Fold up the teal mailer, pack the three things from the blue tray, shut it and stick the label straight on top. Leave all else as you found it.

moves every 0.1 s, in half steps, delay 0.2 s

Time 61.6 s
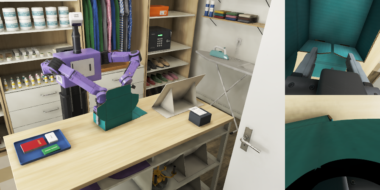C526 R433727597492600494425490435027e367629608 L474714633500600500435500576068e490642713

R501502498508500492490
R502504499506500493491
R502504499503500497493
R502504499501500498493
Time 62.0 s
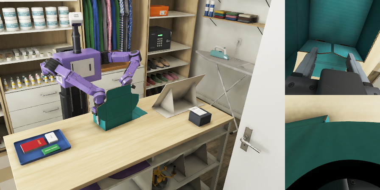C526 R432726596499600499424498435014e362630605 L474714633500600500435500576068e490642713

R502502499500500500494
R502502499500500500494
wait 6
R502504501
hold
hold
R502504501500500500507
hold
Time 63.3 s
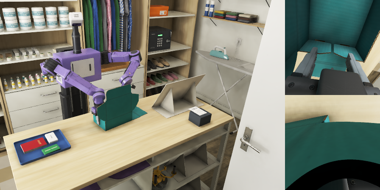C526 R432726596500600500424500435013e361630605 L474714633500600500435500576068e490642713

R502508501
R502512501
R502514501
R502516501
R502520501
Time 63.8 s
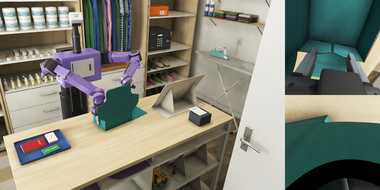C526 R432726596500600500424500435013e361630605 L474714633500600500435500576068e490642713

R502524501
R502526501
R502526501502500501507
R502524501
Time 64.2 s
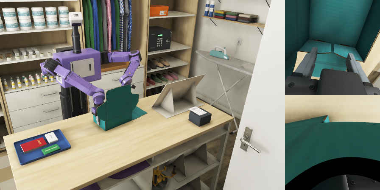C526 R432727596500600500424500435014e362630605 L474714633500600500435500576068e490642713

hold
hold
hold
hold
